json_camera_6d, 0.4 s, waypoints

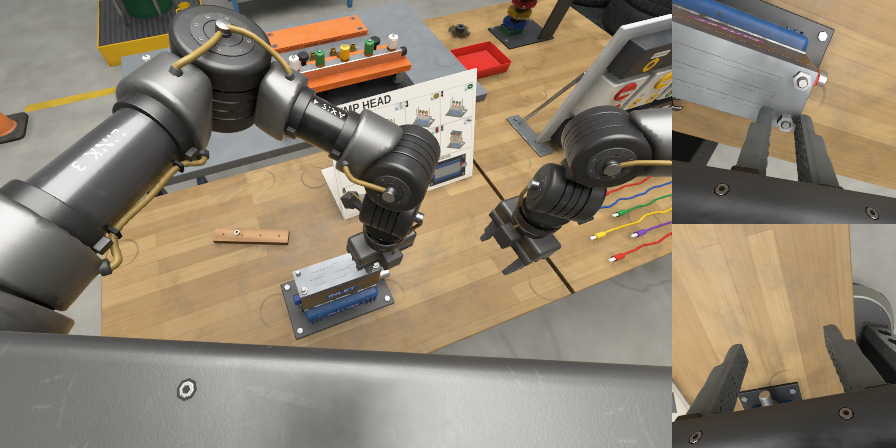R 327 57 634, -1 49 87, 35 82 -46, 68. L 78 79 629, 0 49 87, 90 -38 22, 21. Base. Head 3 60. Camera 763, 0 -50 -87
{"right": {"position": [0.327, 0.057, 0.634], "rotation": [0.938, -0.297, 0.176, 0.346, 0.818, -0.461], "gripper": 0.068}, "left": {"position": [0.078, 0.079, 0.629], "rotation": [-0.439, -0.781, 0.444, 0.898, -0.382, 0.217], "gripper": 0.021}, "base": [0.000, 0.000, 0.000], "head": [0.050, 1.051]}

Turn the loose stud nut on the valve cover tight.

{"right": {"position": [0.327, 0.057, 0.634], "rotation": [0.938, -0.297, 0.176, 0.346, 0.818, -0.461], "gripper": 0.068}, "left": {"position": [0.078, 0.079, 0.629], "rotation": [-0.994, -0.099, 0.055, 0.113, -0.863, 0.492], "gripper": 0.021}, "base": [0.000, 0.000, 0.000], "head": [0.049, 1.051]}
